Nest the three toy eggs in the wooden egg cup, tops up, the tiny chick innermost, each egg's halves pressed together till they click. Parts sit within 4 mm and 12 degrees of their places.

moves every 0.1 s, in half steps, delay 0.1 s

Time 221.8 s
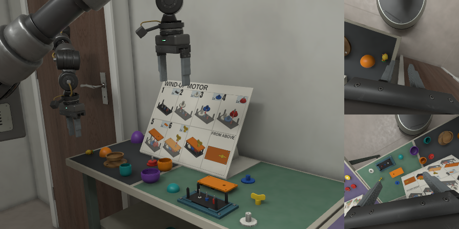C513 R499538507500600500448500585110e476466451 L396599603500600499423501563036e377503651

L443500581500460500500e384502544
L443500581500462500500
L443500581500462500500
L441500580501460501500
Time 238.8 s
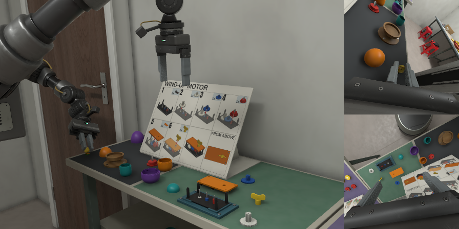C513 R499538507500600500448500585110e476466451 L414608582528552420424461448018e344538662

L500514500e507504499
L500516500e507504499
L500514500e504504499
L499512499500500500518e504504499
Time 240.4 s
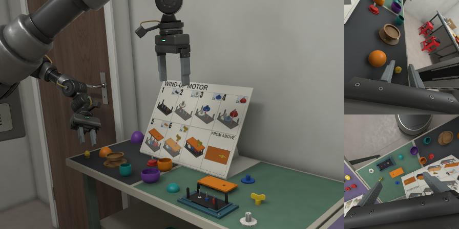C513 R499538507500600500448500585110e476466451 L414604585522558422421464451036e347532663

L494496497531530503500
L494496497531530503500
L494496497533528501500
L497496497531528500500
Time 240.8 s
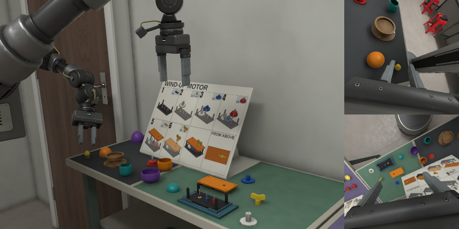C513 R499538507500600500448500585110e476466451 L413603585506574433413472461036e359523661

L497496497531528497500
L497496497531528497500e566448470
L497494497531530497500
L499494499531530497500
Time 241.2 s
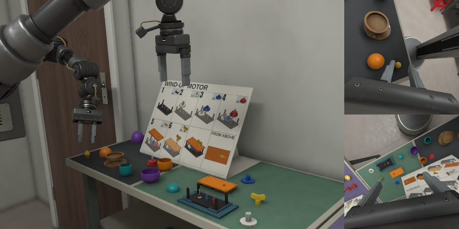C513 R499538507500600500448500585110e476466451 L412602584497585448407479471036e372514656

L499494499531528494500
L499494499531528491500
L500494500530528490500
L501494499530528490500
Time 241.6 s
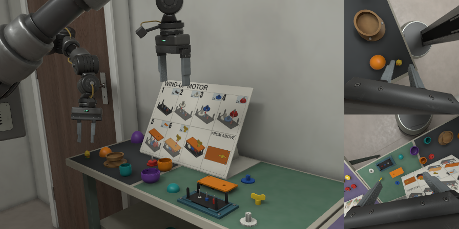C513 R499538507500600500448500585110e476466451 L412601584492595471401489489036e384506648

L501494499530528490500
L503492497528528488500
L503492497524524490500
L501494499517518491500
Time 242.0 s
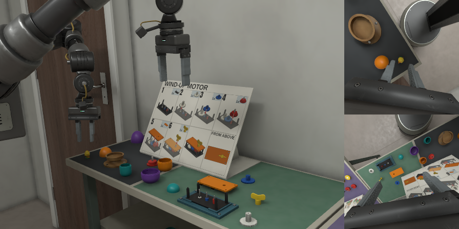C513 R499538507500600500448500585110e476465451 L412600584496600492400497507036e394499638

L500498500510510496500
hold
hold
hold
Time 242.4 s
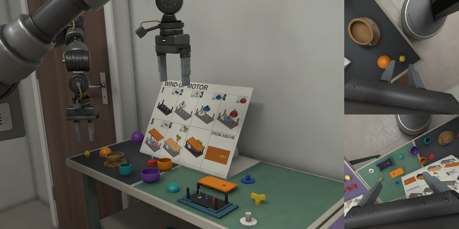C513 R499538507500600500448500585110e476465451 L412599583500600500401500515036e398497633

L499508501
L497518503
L496536504
L497550506
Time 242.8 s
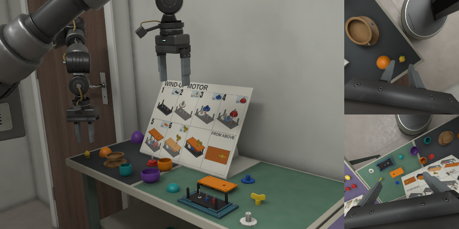C513 R499538507500600500448500585110e476466451 L412602584500600500401500515036e399499633

L497552503
L499544501
L497534500
L500524500
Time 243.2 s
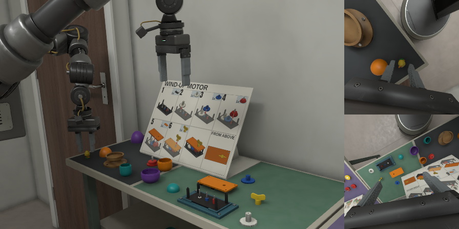C513 R499538507500600500448500585110e476466451 L412611585499600500401499515036e400507634

L500512500
L500504500
hold
hold
L499500499500500500479
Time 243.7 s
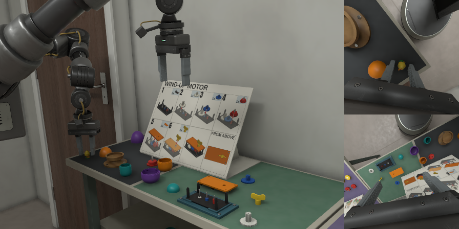C513 R499538507500600500448500585110e476466451 L412614585500600500401500515036e400510634

hold
L500500500
hold
L500496500
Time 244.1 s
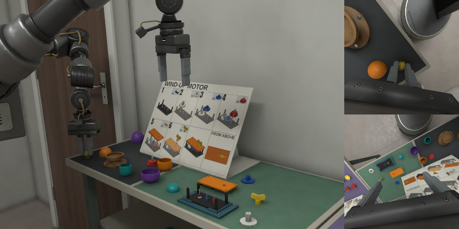C513 R499538507500600500448500585110e476466451 L412614584500600500401500515018e400511634

L500486500e500480497
L501470499
L506442494
L514420483
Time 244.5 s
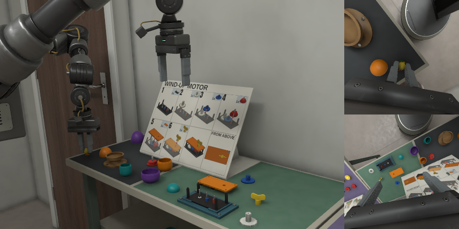C513 R499538507500600500448500585110e476466451 L412610584500600500401500515018e400507633

L538426459
L562448432500500500500
L578476414e559480415
L585492410
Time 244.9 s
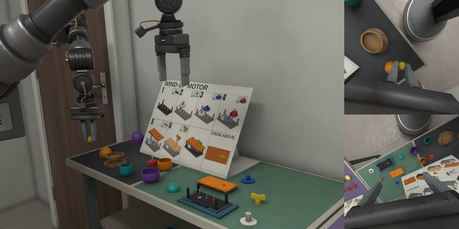C513 R499538507500600500448500585110e476466451 L420597575500600500401500515018e404496626

L584500409
L583500410
L581498412
L583498410
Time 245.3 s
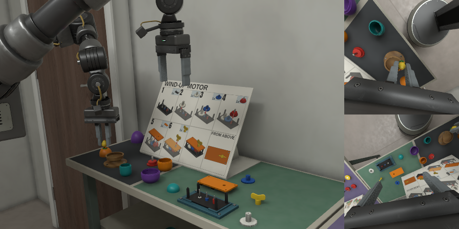C513 R499538507500600500448500585110e476466451 L435597559499600500401499515018e415496608

L580500413
L571502422
L552500444
L534500466
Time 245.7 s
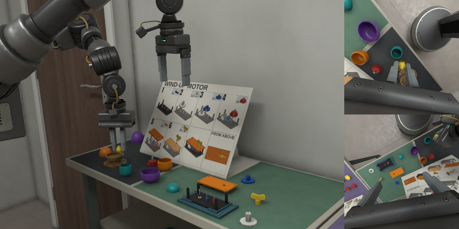C513 R499538507500600500448500585110e476466451 L450596542499600500401499515018e422499588

L515500484
hold
hold
hold
L501512504
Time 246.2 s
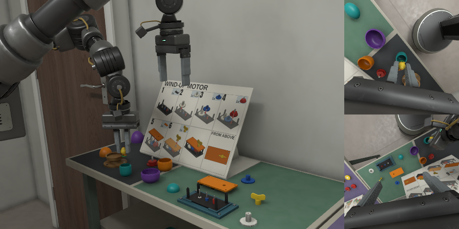C513 R499538507500600500448500585110e476466451 L455597537500600500401500515018e423500582

L504526507
L506542506
L503548503
L500542500
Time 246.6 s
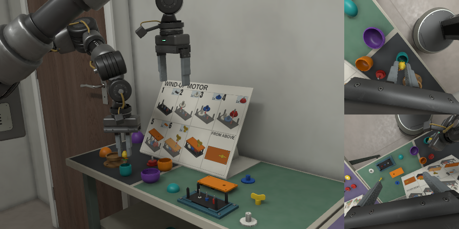C513 R499538507500600500448500585110e476466451 L456601538500600500401500515018e423503582

L499528499
L499514499
hold
hold
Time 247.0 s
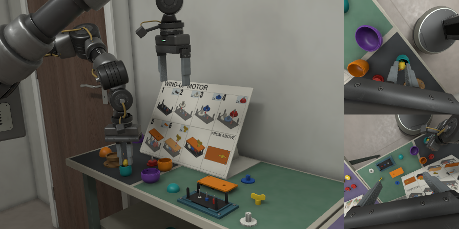C513 R499538507500600500448500585110e476466451 L455607538500600500401500515018e424508581

hold
R499512499500498500491e497498497 L499500501500500500514
R496528499500494500479e496496496 L499498501500500500511
R494554497500488500500e499500496 L500488500
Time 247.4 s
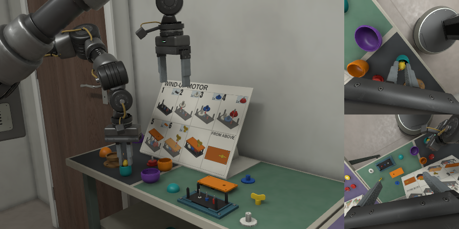C513 R499539507500600500447500585110e476465450 L455608538500600500401500515023e424508581

R494578497500482500462e511518494 L500474503
R493600496500478500500e525538494 L496454513
R491610494500476500475e532554495 L488436527
R489616494501476499500e534560497 L475432551
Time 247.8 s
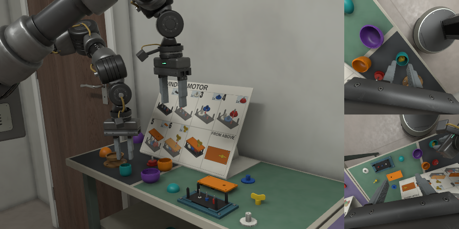C513 R498556506500600499437501578064e478469450 L455601539500600500401500515029e424505583

R487616496501476499500e537574497 L464436574
R489612497500476500500e538582498 L457442587e461442585
R490614496500474500500e534580503 L457446590
R491616494500474500500e531586503 L457446590
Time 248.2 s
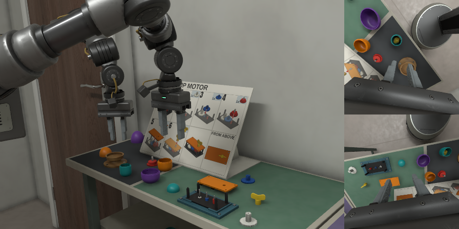C513 R496579506500600499425501566055e485483450 L448589554501600500401501515029e418493597

R491616494501476499500e527590504 L456446588
R494612494501484499500e521584507 L456446588
R496606496e516572513 L456446588
R497588497500498500500 L458450582
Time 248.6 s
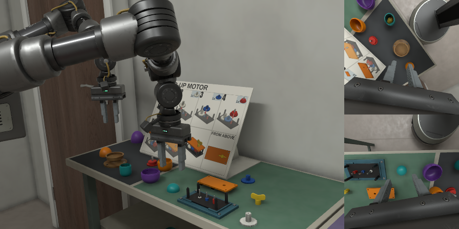C513 R494602504500600500416500555055e491500452 L440578571501600500401501515029e407484614

R497568500e509554503 L465458572
R500546500e506544497 L475470551
R501534499e503536500 L483480531
R501518499e501520499 L492490514
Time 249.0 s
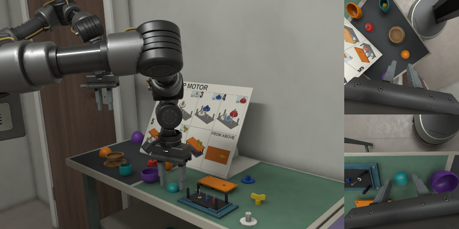C513 R494615504500600500416500554055e493511453 L433570584500600500401500515029e395477626

hold
hold
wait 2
R500500500500500500476 L500500500
hold
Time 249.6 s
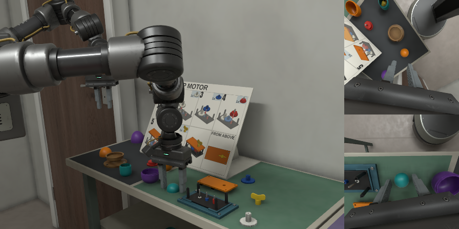C513 R494616504500600500416500554055e493514453 L433569585500600500401500515029e394476627

hold
hold
hold
hold
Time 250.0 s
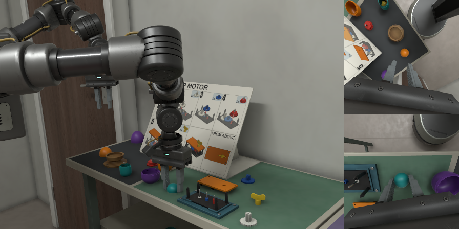C513 R494616504500600500416500554038e493514453 L433569585500600500401500515029e394476627

R500498500500500500493
R500490500
R500474500
R499448501
R494428503
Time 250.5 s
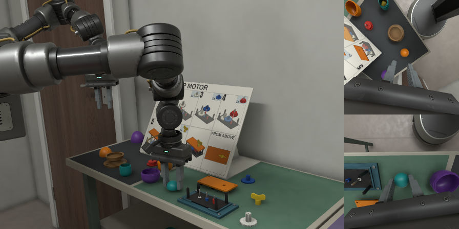C513 R494614504500600500416500554038e493512453 L433570585500600500401500515029e394476627

R479416516500498500500
R459422533500494500500
R438444552499484501500e495456548
R423470564499476501500e495470574
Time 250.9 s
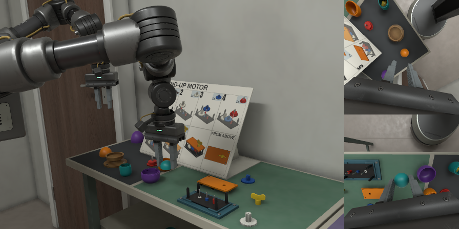C513 R489598509501600500415500552038e491503453 L433569585500600500401500515029e394476627

R416490572499472501500e495484585
R413498572500472500500e492494591
R414500570500472500500e487498596
R414500570501472501500e483498595
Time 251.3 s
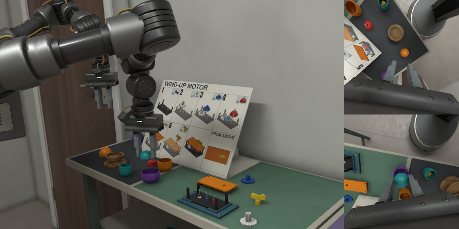C513 R472595522501600500406501535038e490499469 L433570585500600500401500515029e394477627

R420500564501474501500
R428500556501478501500
R448500542500484500500
R469500526500490500500
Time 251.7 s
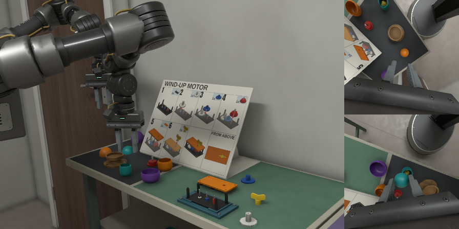C513 R457595535500600500402500519038e487499487 L433570585500600500401500515029e394476627

R486500511500494500500
R494500503
hold
hold
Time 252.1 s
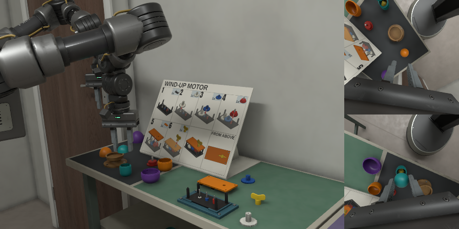C513 R454595537500600500401500515038e485499492 L433569585500600500401500515029e394476627

hold
R501512499
R504524499
R503542500
R500550500
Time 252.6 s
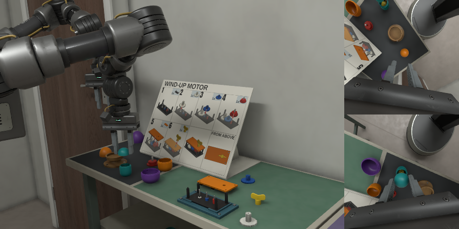C513 R455599537500600500401500515038e485501492 L433569585500600500401500515029e394476627

R499546499
R500532500
R500520500e501510501
R500514500
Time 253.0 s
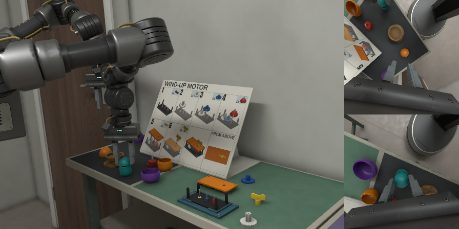C513 R455606537500600500401500515038e486508494 L433570585500600500401500515029e394476627

R500510500
R500508500
hold
hold
R500494500
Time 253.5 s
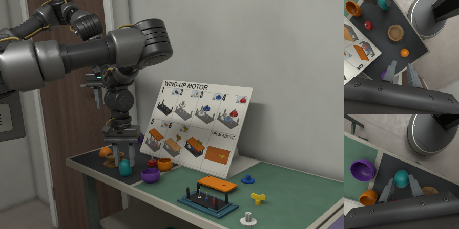C513 R455608537501600500401501515038e486509494 L433569585500600500401500515029e394477627

R500478500
R503448500
R507426501
R535420510
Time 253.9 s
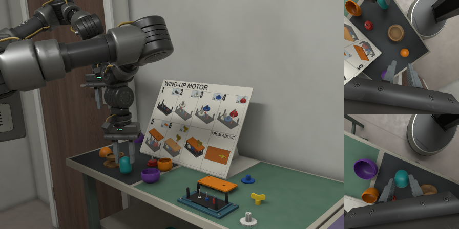C513 R455605537500600500401500515038e486506493 L433570585500600500401500515029e394477627

R568432516e498446470
R595458523e503466472
R606482526e503484483
R602496524
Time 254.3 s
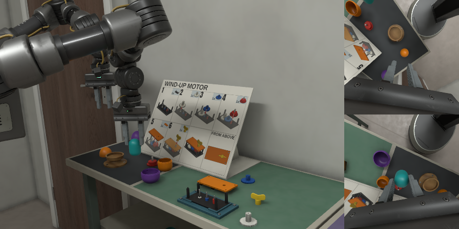C513 R464591539500600500401500515038e485496488 L433569585500600500401500515029e394477627

R592498520
R567500515
R543500511
R520500505
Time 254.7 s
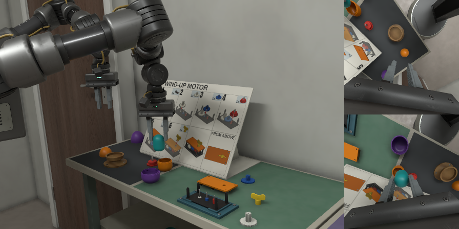C513 R485590544500600500401500515038e486496488 L433570585500600500401500515029e394476627

hold
hold
hold
R500514500
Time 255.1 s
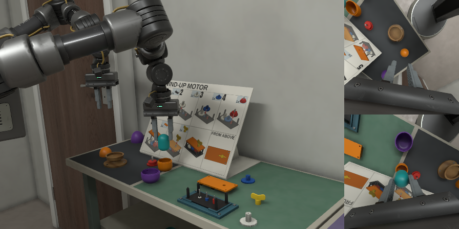C513 R487590545500600500401500515038e485496488 L433569585500600500401500515029e394476627

R500530500
R499550499
R500560500
R499562499
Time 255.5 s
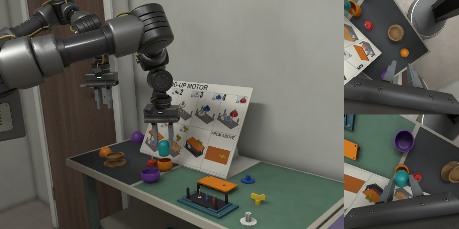C513 R487597545500600500401500515038e486500489 L433569585500600500401500515029e394476627

R500552500e502532510
R500536500e501520504
R500524500e500516506
Re500508503
